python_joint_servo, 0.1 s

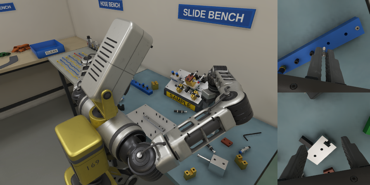R joints 115 21 -119 70 -61 82 -31, 540 -140 87, 0 0 -100, 95 -32 0, 62. L joints 106 62 -102 70 -84 95 -35, 490 457 73, 0 0 -100, 68 74 0, 9. Torso joints 323. Base. Camera -136 -461 659, 49 67 -55, 78 -62 -6
right.servo_j([2.006, 0.368, -2.069, 1.214, -1.070, 1.428, -0.539])
right.gripper.move(0.062)
left.servo_j([1.849, 1.083, -1.773, 1.227, -1.467, 1.652, -0.608])
left.gripper.move(0.009)
torso.move(0.323)
base.move(0.000, 0.000, 0.000)

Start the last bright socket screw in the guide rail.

left.servo_j([1.891, 1.106, -1.749, 1.414, -1.451, 1.698, -0.271])
left.gripper.move(0.000)
